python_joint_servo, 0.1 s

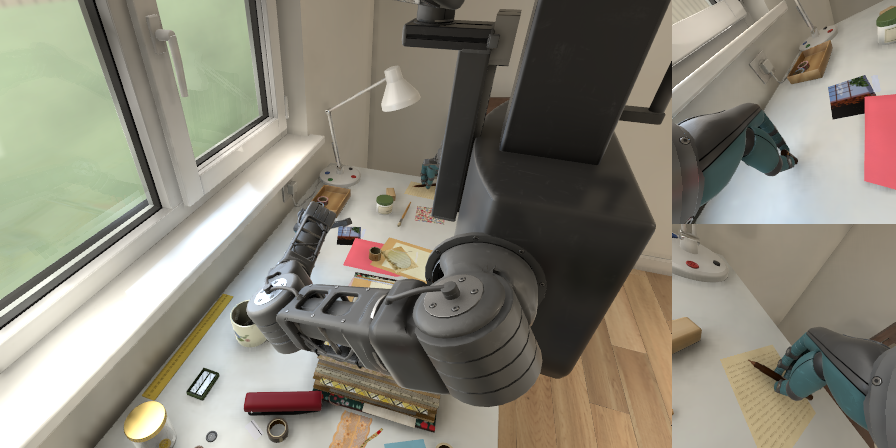R joints 90 112 -129 86 -140 24 -105, 249 -797 765, 4 -4 -100, 53 -84 6, 5, tips 15 36 124, 24 55 126, 6 56 125, -10 43 56. L joints 58 -8 -89 67 32 -51 45, 482 -254 779, 3 -5 -100, -72 69 -5, 0, tips 16 -36 125, 16 -57 125, 7 -45 62, -10 -43 55. Torso joints 398. Base. Camera 69 525 1503, 32 -75 -58, -92 -39 -1
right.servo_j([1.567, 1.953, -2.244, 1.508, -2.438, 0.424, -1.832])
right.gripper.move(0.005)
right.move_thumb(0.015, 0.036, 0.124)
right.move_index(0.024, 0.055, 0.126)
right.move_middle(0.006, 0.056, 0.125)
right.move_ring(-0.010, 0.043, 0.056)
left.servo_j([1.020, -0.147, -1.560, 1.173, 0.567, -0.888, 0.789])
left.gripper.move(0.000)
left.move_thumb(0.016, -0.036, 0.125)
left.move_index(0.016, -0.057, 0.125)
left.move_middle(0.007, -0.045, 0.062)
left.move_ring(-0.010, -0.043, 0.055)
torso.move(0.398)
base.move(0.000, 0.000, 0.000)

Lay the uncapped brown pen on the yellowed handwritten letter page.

right.servo_j([1.578, 1.947, -2.263, 1.502, -2.456, 0.421, -1.813])
right.gripper.move(0.000)
right.move_thumb(0.015, 0.050, 0.119)
right.move_index(0.022, 0.048, 0.124)
right.move_middle(0.006, 0.049, 0.122)
left.move_thumb(0.017, -0.049, 0.120)
left.move_index(0.018, -0.043, 0.120)
